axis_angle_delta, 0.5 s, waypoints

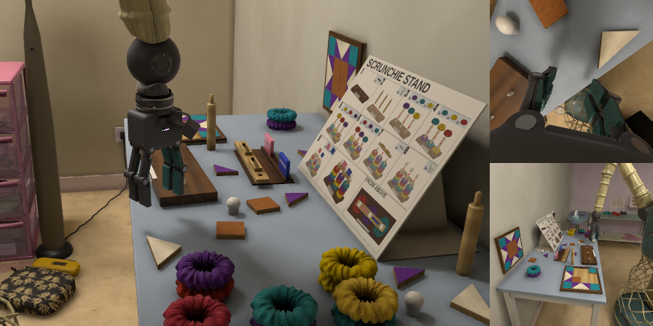R 456 -388 72, 0 1 -100, -97 -26 0, 61. Base. Camera 110 -1238 474, 49 79 -36, 85 -52 3

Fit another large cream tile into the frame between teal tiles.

position: -2.4 -9.0 -1.4; rotation: -0.02 0.02 -1.00 26.7
base: 0.0 0.0 0.0
